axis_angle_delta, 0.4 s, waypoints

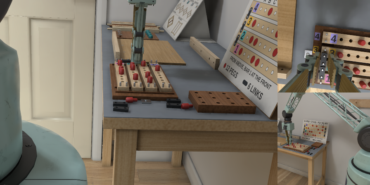R 902 -279 50, 0 0 -100, -100 1 0, 21. Camera -285 -147 327, 94 -12 -32, -10 -99 6

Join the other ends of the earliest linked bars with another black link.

position: -2.0 -0.3 2.4
